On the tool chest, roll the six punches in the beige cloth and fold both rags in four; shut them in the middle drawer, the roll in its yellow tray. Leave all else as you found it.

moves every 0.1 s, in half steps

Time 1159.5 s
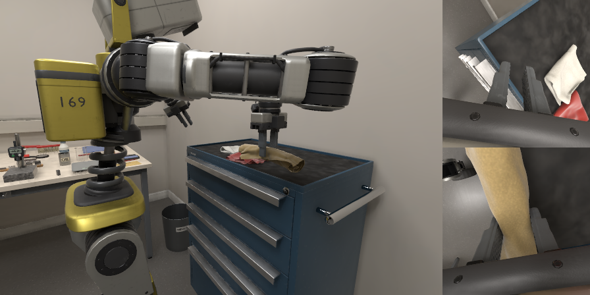C511 R536539410500600500582500557034e540492338 L460525505545582534589460480018e367486506

hold
B498500500
B496500500
B494500500
B493500500
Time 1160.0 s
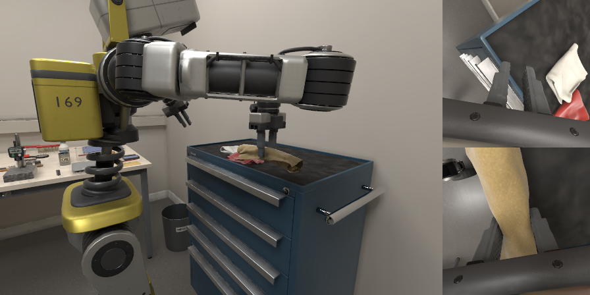C511 R534539409500600500582500557034e539492337 L459525504545582534589460480018e365486505

B492500500
B491500500
B490500500
B490500500
B490500500
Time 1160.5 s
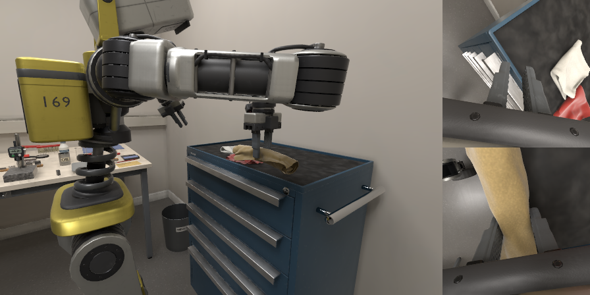C511 R530539406500600500582500557034e535492334 L455525501545582534589460480018e361486502

B490500500
B491500500
B491500500
B492500500
B493500501
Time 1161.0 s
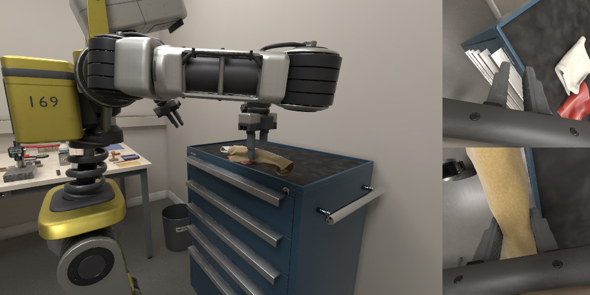C511 R526539403500600500582500557034e530492332 L451525499545582535589460480018e357486500

B495500501
B496500500
B497500499
hold
hold
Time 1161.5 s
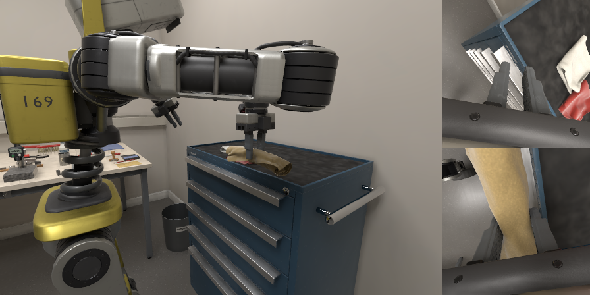C511 R525539402500600500582500557034e529492330 L449525498545582535589460480018e355486498

B498500501
B496500501
B494500500
B493500499
B491500500
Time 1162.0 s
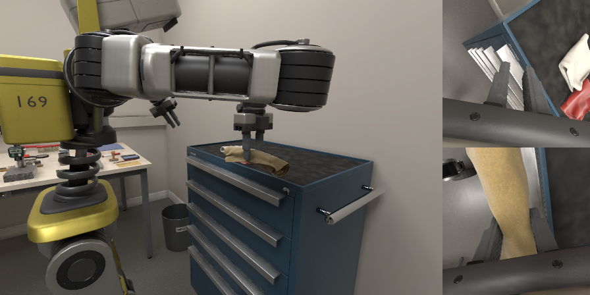C511 R522539401500600500582500557034e527492329 L447525496545582534589460480018e353486497

B491500500
B490500500
B490500500
B490500500
B490500500
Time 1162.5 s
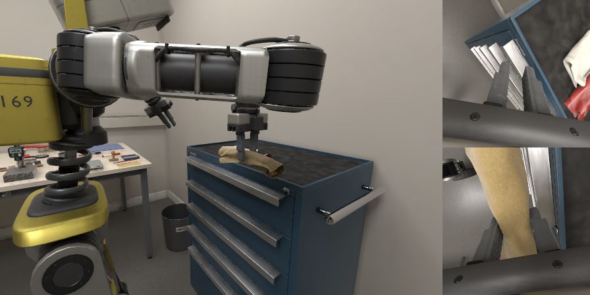C511 R518539398500600500582500557034e523492326 L442525493545582535589460480018e349486494

B490500500
B491500500
B492500500
B494500500
B495500500
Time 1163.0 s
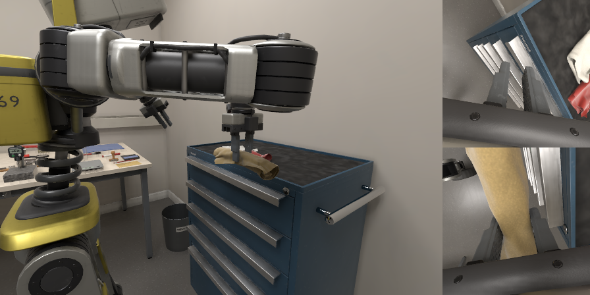C511 R514539395500600500582500557034e519492324 L439525491545582535589460480018e345486492

B496500500
hold
hold
B499500500
B496500500
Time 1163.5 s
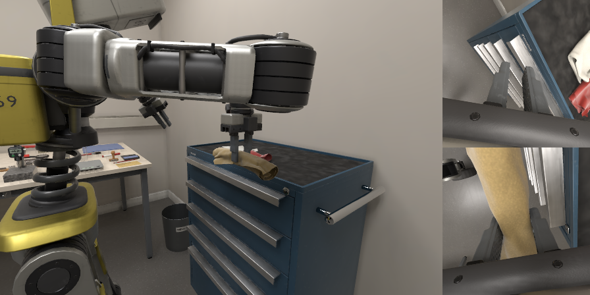C511 R514539395500600500582500557034e518492323 L438525490545582534589460480018e344486491

B494500500
B492500500
B491500500
B490500500
B490500501
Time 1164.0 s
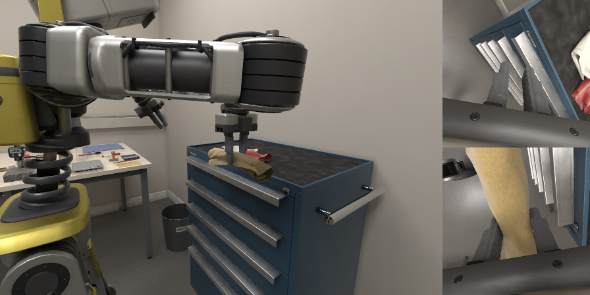C511 R510539392500600500582500557034e514492321 L434525487545582535589460480018e341486488

B491500501
B492500500
B493500499
B494500500
B496500500
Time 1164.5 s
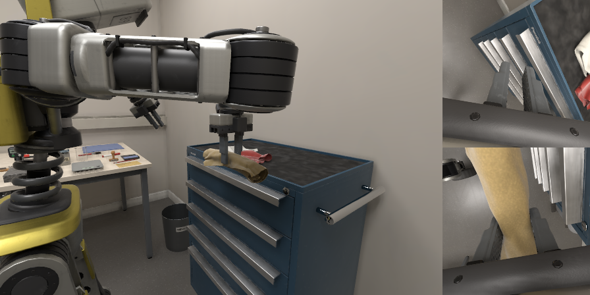C511 R506539390500600500582500557034e511492318 L431525485545582535589460480018e337486486

hold
hold
hold
hold
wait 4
R500500500 L500504500
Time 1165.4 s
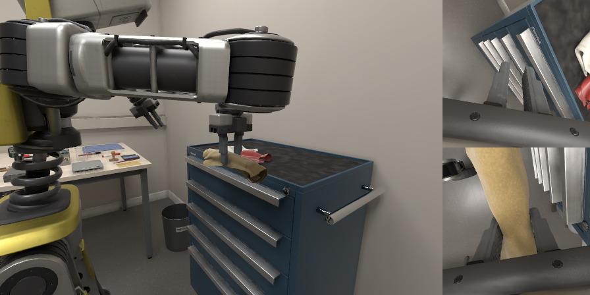C511 R506539390500600500582500557034e510492318 L431525485545582535589460480018e337486486

R500512500e500514500 L500516500e500516500
R500528500e500532500 L500530500e500534500
R500540500e500542500 L500544500e500544500
R500548500e500546500 L500552500e498544499
R498548499e500544500 L498550499e498542499
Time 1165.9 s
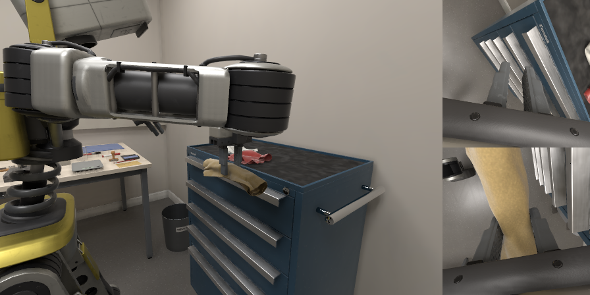C511 R506549390500600500582500557034e510500318 L431535485545582535589460480018e337494486

R498540499e500540500 L498542499e498542499
R500538500e500540500 L500540500e500542500
R500538500e500542500 L500542500e500542500
R500538500e500540500 L500540500e500542500
R500536500e500540500 L500540500e500542500
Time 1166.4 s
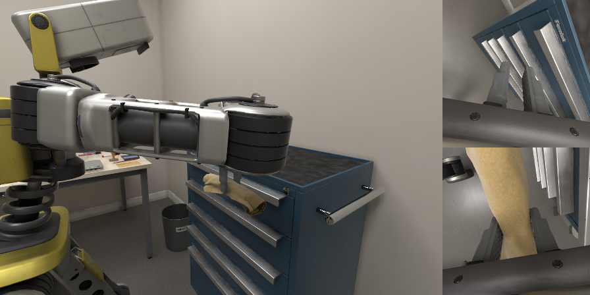C511 R506561390500600500582500557034e510512318 L431546485545582535589460480018e337505486

R500534500e500540500 L500538500e500542500
R498526499e502536501 L500530500e500540500
R497512501 L500516500e500526500
R499500502
L498500499
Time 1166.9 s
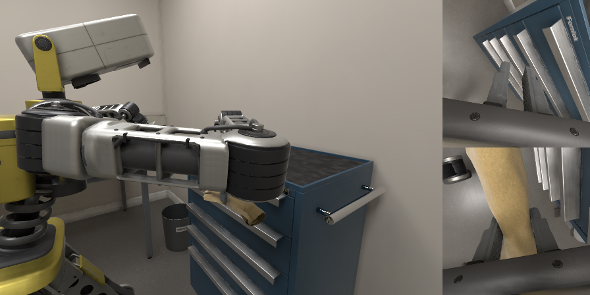C511 R506567390500600500582500557034e510519318 L431553485545582535589460480018e337513486

hold
hold
hold
hold
E500488
E500463
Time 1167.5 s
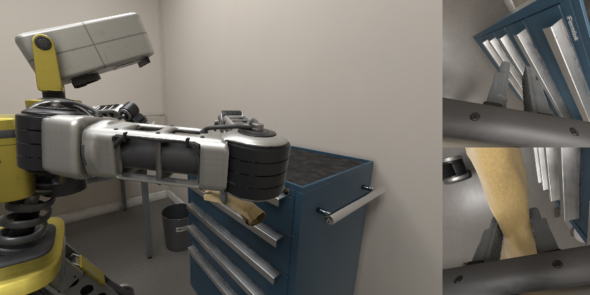C511 R506567390500600500582500557034e510519318 L431553485545582535589460480018e337513486

L499500502 E500434
E500418
E500423
E500448
hold
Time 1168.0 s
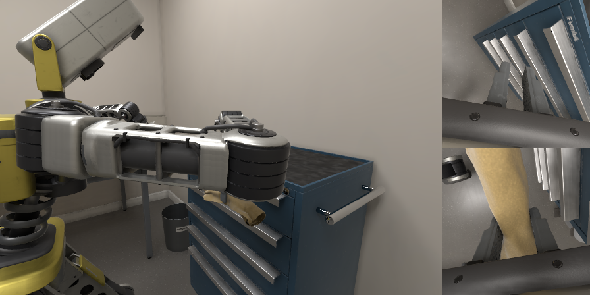C511 R506567390500600500582500557034e510519318 L431553485545582535589460480018e337513486

hold
hold
hold
hold
hold
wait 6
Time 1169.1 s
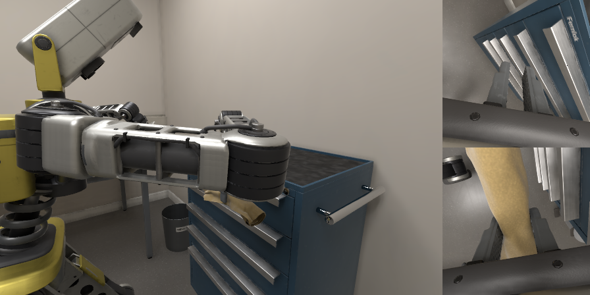C511 R506567390500600500582500557034e510519318 L431553485545582535589460480018e337513486

hold
hold
hold
hold
hold
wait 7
